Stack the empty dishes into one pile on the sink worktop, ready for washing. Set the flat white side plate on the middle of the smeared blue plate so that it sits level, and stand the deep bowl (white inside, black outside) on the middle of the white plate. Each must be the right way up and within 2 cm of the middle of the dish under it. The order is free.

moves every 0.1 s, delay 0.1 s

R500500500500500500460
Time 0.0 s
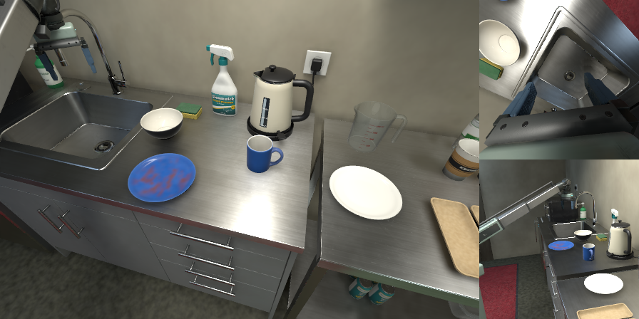C544 R376580424500600500413500451094e378531401

R505502496501500499460
R514504489501500498460
R526508480502500496500
R537511472503500495500
R543513467504500494460
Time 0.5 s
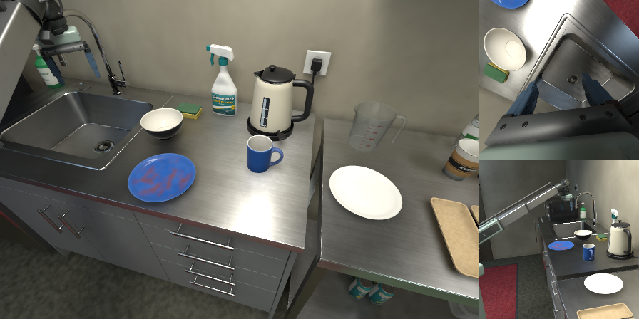C544 R383582419504600502413504451081e381533396

R545514465504500493460
R545514466504500493460
R546514465504500493464
R546514464504500493500
R545514465504500493500
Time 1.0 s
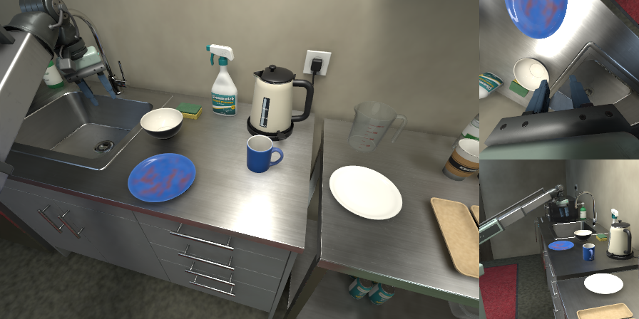C544 R406589401515598509414518452036e396541374

R545513466504500493500
R547514465504500492500
R546514464504500492500
R546514465504500493500
R546513467504500493500
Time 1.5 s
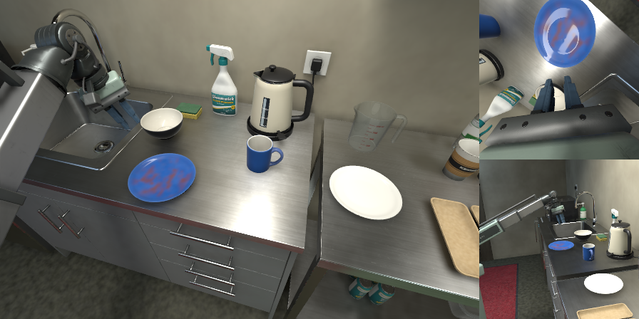C544 R429596382527595516418532453022e410550352

R548513468504500493500
R548513470504501493500
R550514472504501493500
R552514474504500492500
R552514477504500492500
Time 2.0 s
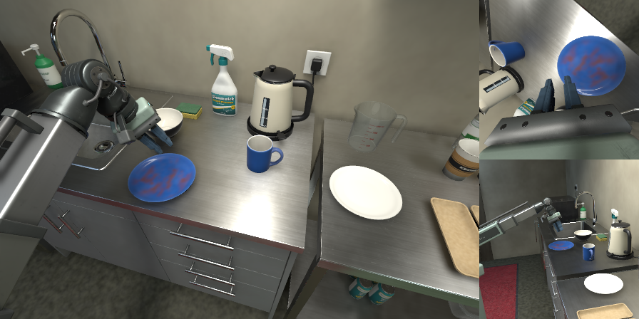C544 R454603366539589523422545456022e425560332

R554513479504500492500
R554513482504500493500
R556514484504500493500
R555514487504500493500
R558513489504500492500
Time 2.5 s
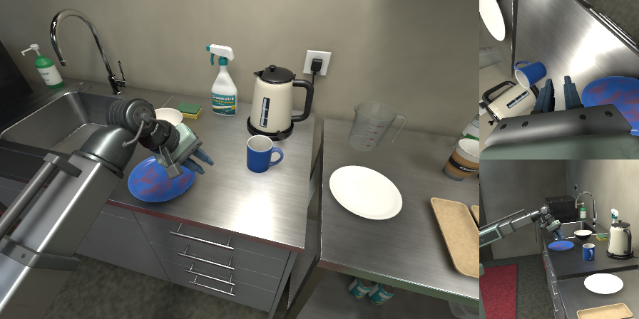C544 R482610356550582529429557460022e442570319

R557512492504500492500
R558512494504501493500
R557513495504501493500
R557513495504500493500
R557513494504500493500
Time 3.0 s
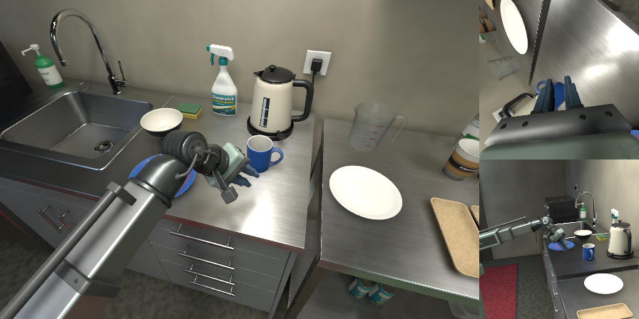C544 R511617352560573534437569464022e463580312

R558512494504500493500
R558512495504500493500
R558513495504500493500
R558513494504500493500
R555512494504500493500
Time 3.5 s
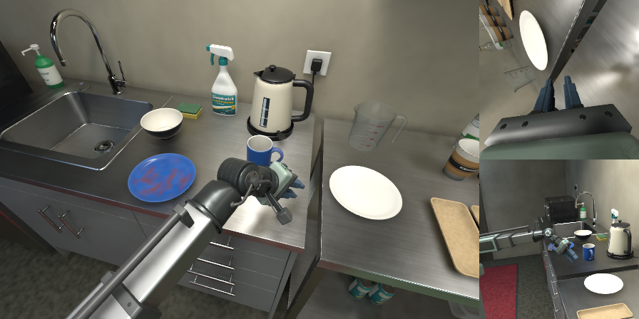C544 R541624349568563539446578469022e485591307

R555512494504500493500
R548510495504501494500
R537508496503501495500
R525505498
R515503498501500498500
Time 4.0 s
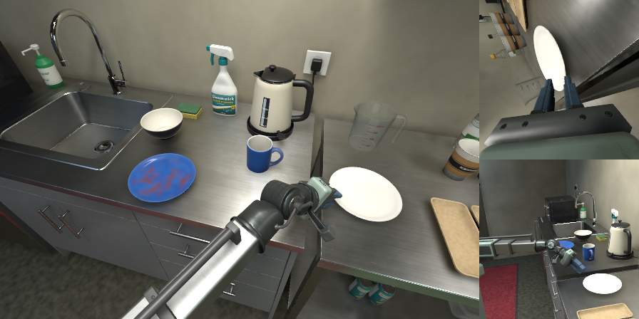C544 R565629345574553542454585474022e504600304

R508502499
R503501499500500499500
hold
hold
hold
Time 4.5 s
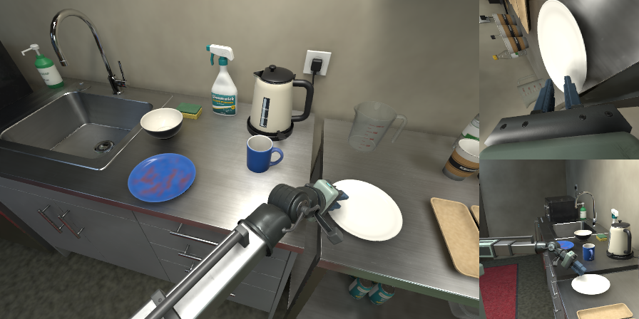C544 R568629345575551542455586475022e507602303

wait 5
R496500492
R490500483
R485500472
R483500468
R485503471
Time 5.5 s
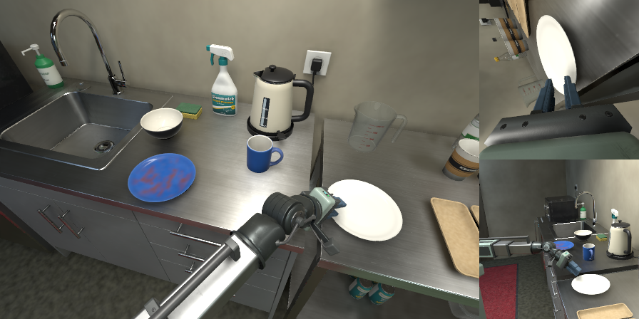C544 R564629337575551542455586475022e504602298

R490507480
R499514491
R505518499
R510516505
R511509506
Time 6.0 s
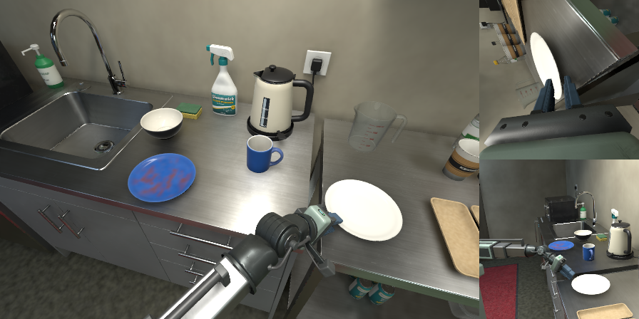C544 R561635331575551542455586475022e500606289

R512505506
R511502506
R511501506
R510500506
R506500504
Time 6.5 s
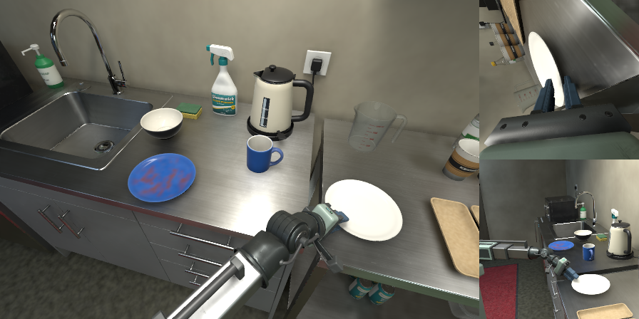C544 R567637334575551542455586475022e505609293

R502500502
hold
hold
R500500501500500500478
hold
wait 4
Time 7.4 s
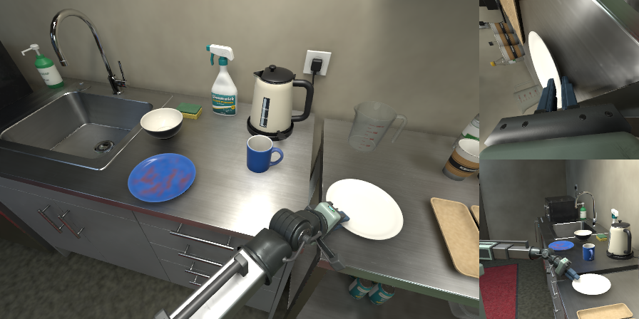C544 R568637335575552542455586475010e507609294

hold
hold
R500498500
R500494500
R500490500
R500486499
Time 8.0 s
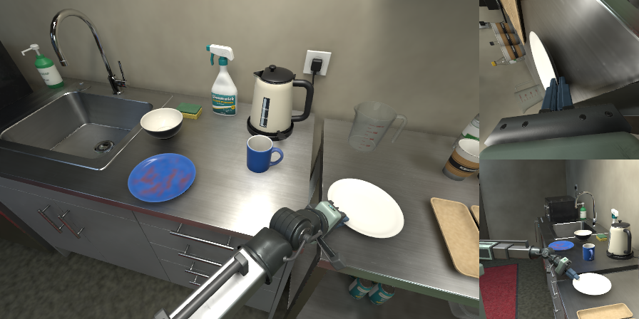C544 R568636335574552542455585474005e507608294

R500484500
R500482500
R500484500501500498500
R500487499
R500492500
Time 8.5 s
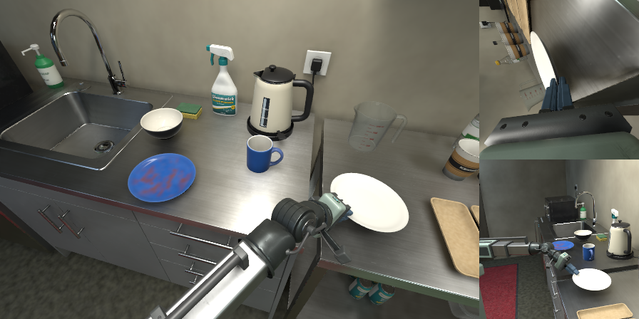C544 R568628335574552542455585474005e507601294

hold
hold
hold
R495495499
R489491498
R481486497
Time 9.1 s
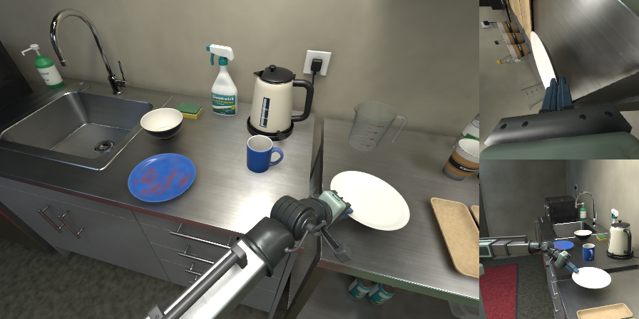C544 R567626334574552542455585474005e507599294

R476482496
R468476494501500498500
R461472494
R455470494
R453469495
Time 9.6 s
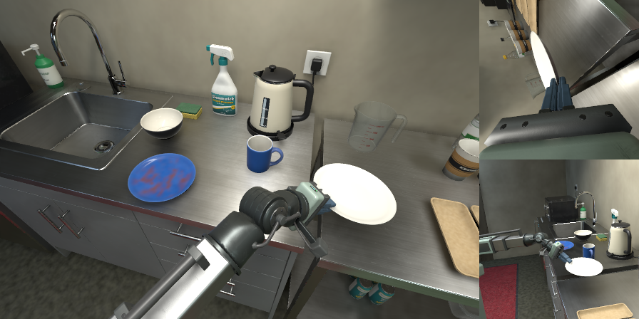C544 R551615332575551542455586474005e493591291

R450470495
R450472496
R448475498
R446478500
R444481502
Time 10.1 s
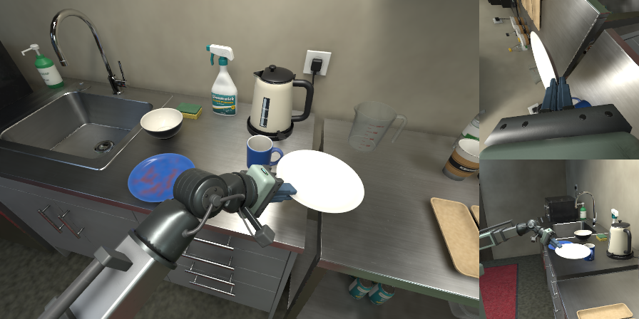C544 R525601331575551542455586474005e470580288

R445484503
R443488506502499499500
R444492508
R442497510
R443501512
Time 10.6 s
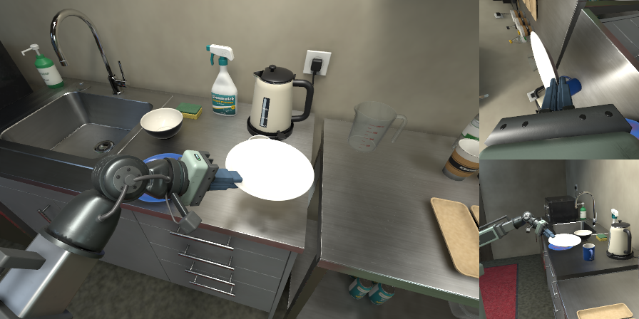C544 R496595333575551542456586475005e445575288

R444506514
R445509516
R447513518
R447516520
R448520521
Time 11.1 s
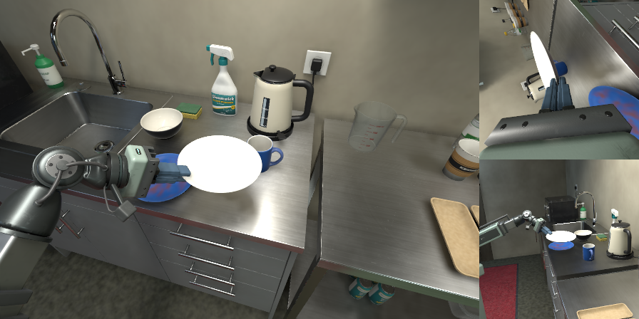C544 R468600341575550542456586475005e421578293

R449521521
R451524523
R454525523501500499500
R456527524
R459526522
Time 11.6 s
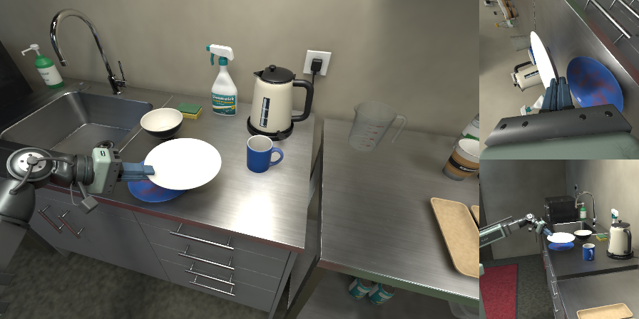C544 R443612353576550542456587476005e400588303

R465523520500499499500
R472518516
R480513511
R487508507
R494504503
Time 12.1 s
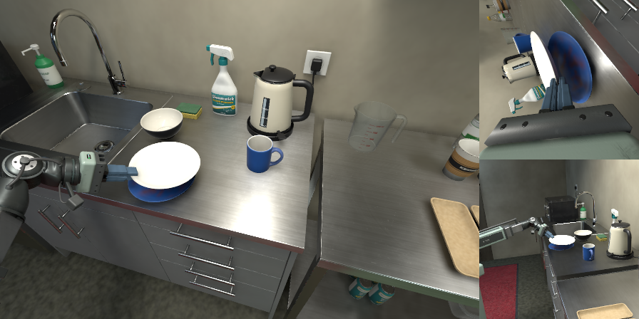C544 R428622362575550542456587475005e387597312

R498501501
R500499500
hold
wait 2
R500503500
R499508500
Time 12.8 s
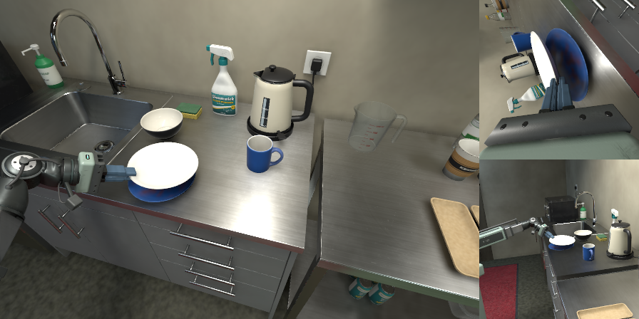C544 R427623362575550543456586475005e385598313

R498513500
R498515500
R498514500
R499511500500500500513
R499505500
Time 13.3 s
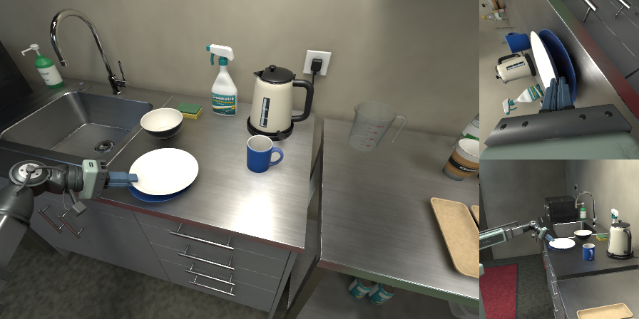C544 R426630362575550543456586475005e385603313

hold
hold
hold
hold
hold
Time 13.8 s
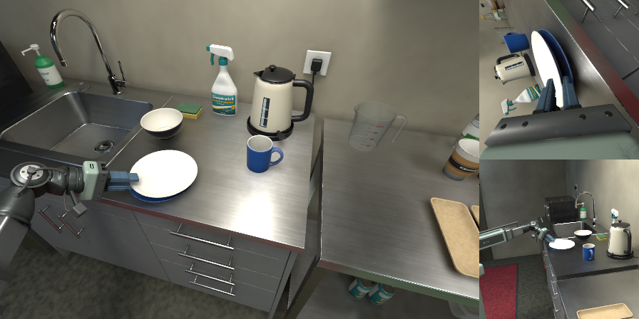C544 R426631362575550543456586475018e385604313

hold
R496498498
R492496495
R489497493
R489499493
R490502495
R492504496
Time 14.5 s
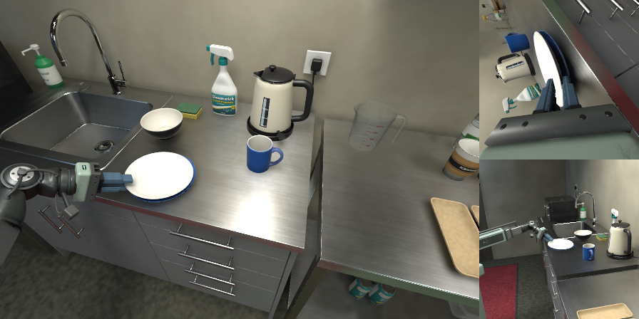C544 R422630360575550543456586475018e381604311

R491504495
R489500493
R490492494
R494485499500500501523
R497483510498500504500
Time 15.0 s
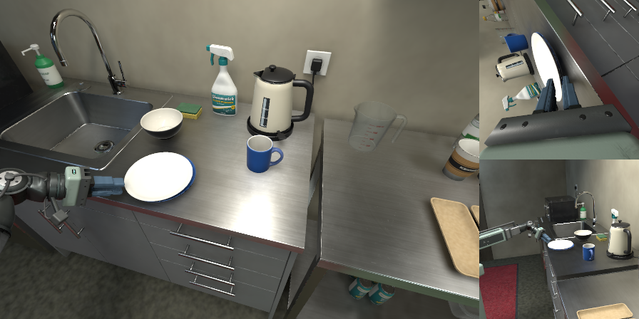C544 R417630357575550543456587475018e377604308

R498485522496500507500
R498488536493500511500
R497491546491500514500
R497492552490500516500
R497493552490500516500
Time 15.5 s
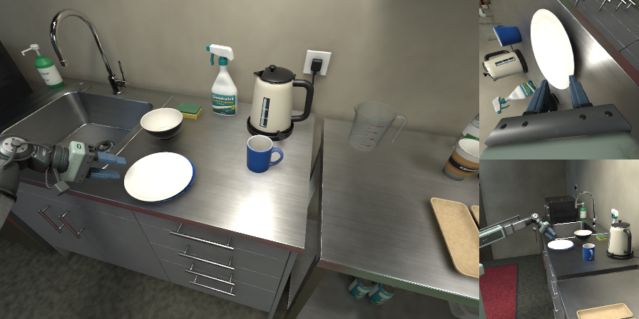C544 R416623371567564538444577468041e380590324

R497492552491500517500
R496492552491500517500
R496491551490500517500
R496491551490500517500
R497491550491500516500
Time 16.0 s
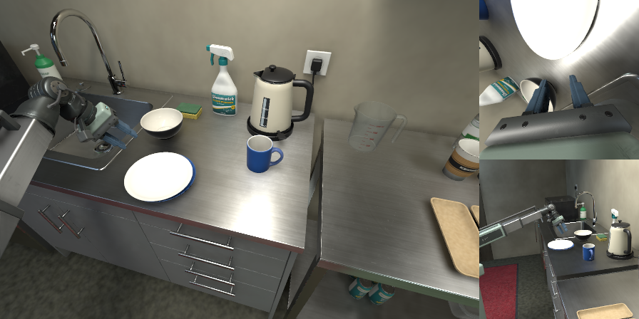C544 R415619397544586525425551457041e390575358

R496492546492500515500
R497493537493500512500
R498495526495500509500
R499498513
R500500505499500502500
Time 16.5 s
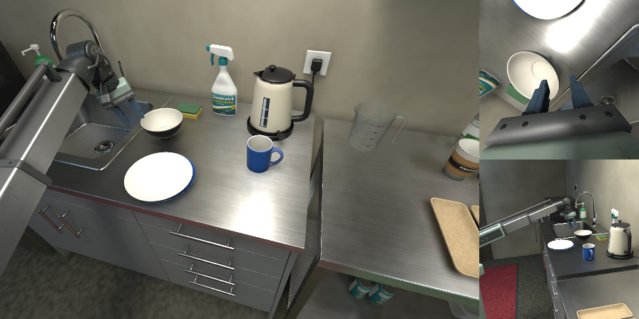C544 R413615418522597513416526452041e400565386

hold
hold
R502509501
R504518503
R506526504
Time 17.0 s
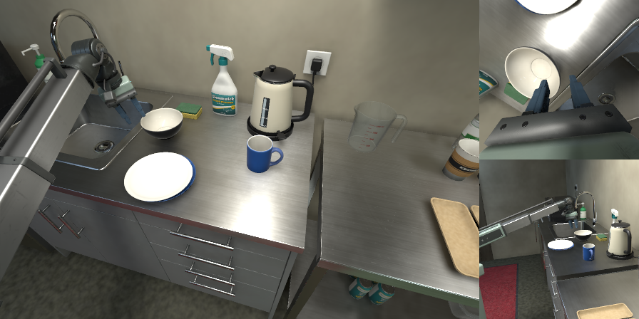C544 R414616419521597512415524452041e401566388

R506528504
R505526503
R504521502
R502511501
R501504501
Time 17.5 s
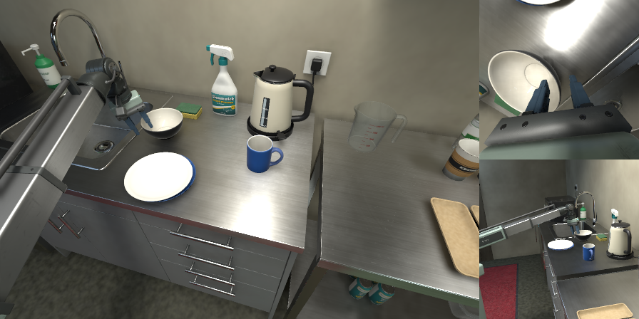C544 R416629421521597512415524452041e403577389

hold
hold
R500500500500500500460
hold
hold
hold
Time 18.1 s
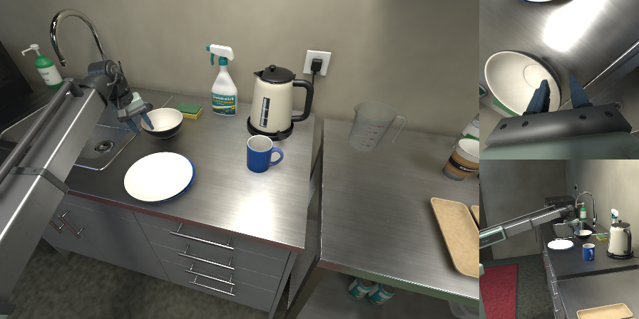C544 R417630421521597512415524452035e403578390

hold
hold
hold
hold
R500498500
R500489500
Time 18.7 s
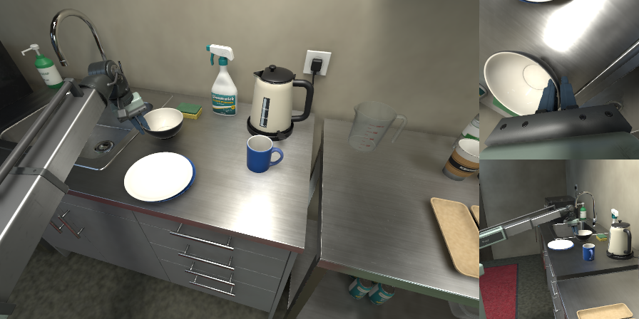C544 R417630421521597512415524452012e404578390

R500479500
R500473500
R500474500
R500482500
hold
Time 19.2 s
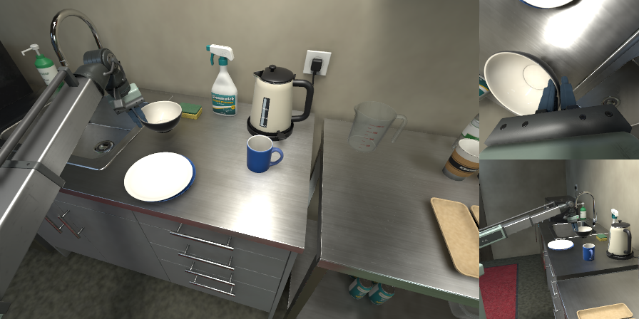C544 R417621421520597512415523452012e404570390

hold
hold
R502499490
R504499478501500498500
R506499463
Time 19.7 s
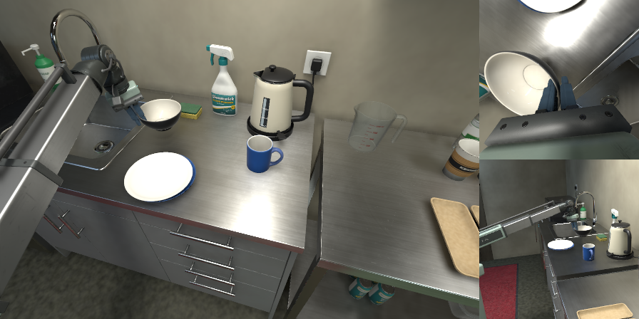C544 R417619420520597512415523452012e404569389

R508499454
R510498446
R510499443
R510499443
R510499443
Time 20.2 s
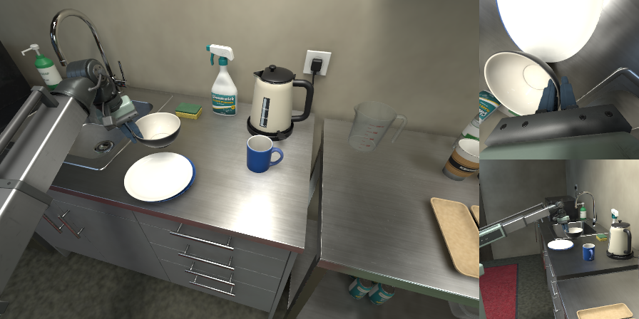C544 R421619393521597512416524452012e406570365

R510499444
R509500449
R508502457
R506506468
R504511479500500498500
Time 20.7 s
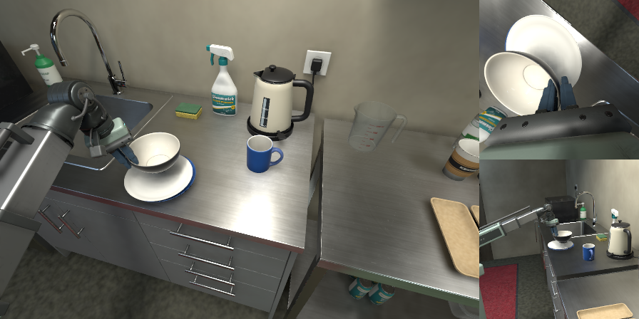C544 R425620368521597512416524452012e410571338

R502514486
R501513494
R501510498
R500505500
hold
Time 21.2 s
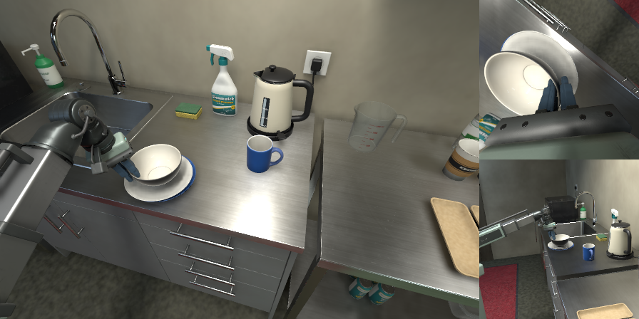C544 R426626363522597512416525452012e410577332

hold
R500500500
R500501500500500501514
hold
hold
hold
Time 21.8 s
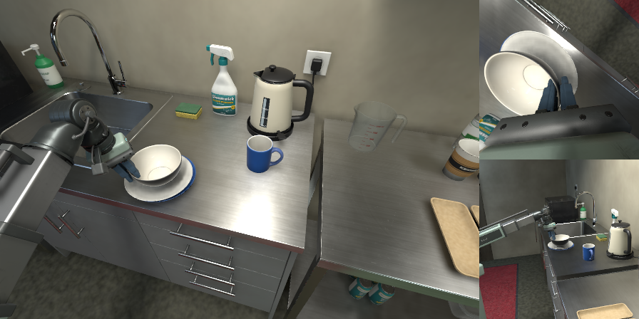C544 R426626363522597512416525452014e410577332

hold
hold
R500498500500500500540
R498490499500500500540
R496480497500500500540
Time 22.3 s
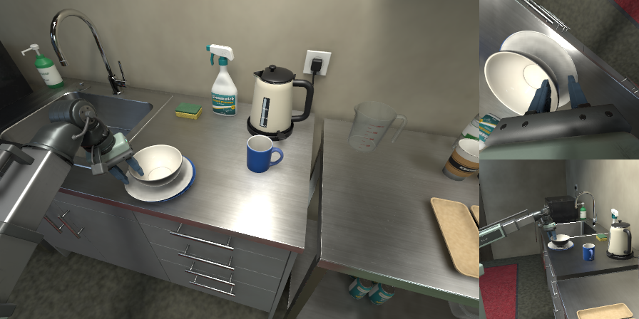C544 R426626363522597512416525452039e410577332

R493468496500500500536
R492460495
R492455495
R493456496
R495464497
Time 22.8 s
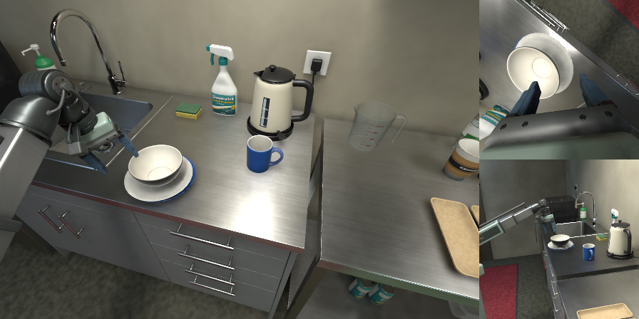C544 R422608361522597512416525452080e408563330

R496474498
R498487499
hold
hold
hold
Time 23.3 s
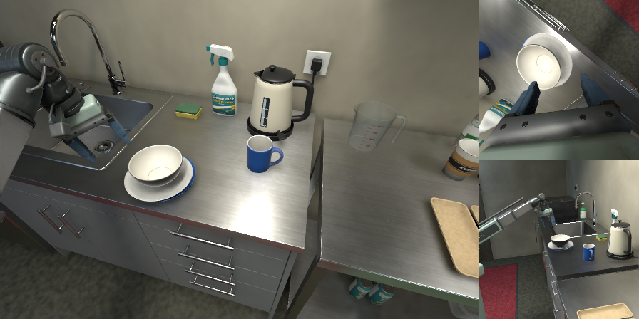C544 R421598360522597512416525452080e406553330

hold
hold
hold
hold
hold
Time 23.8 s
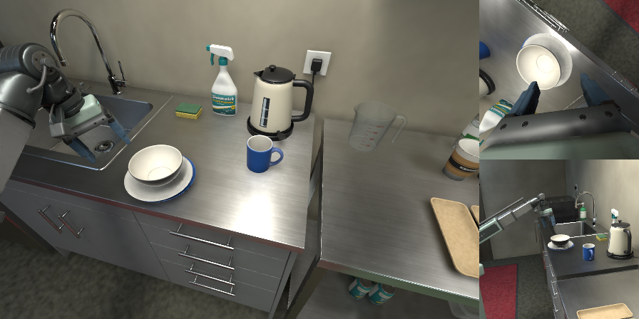C544 R421599360522597512416525452080e406553330

hold
hold
hold
hold
hold
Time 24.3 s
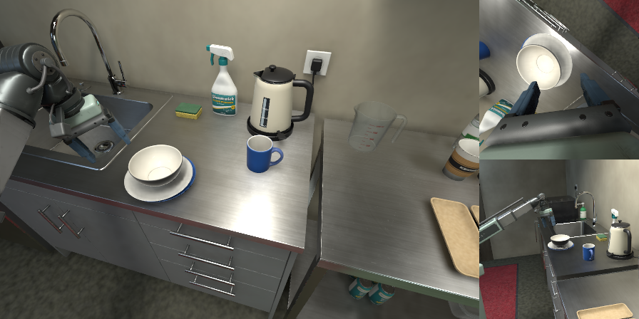C544 R421599360522597512416525452080e406553330

done
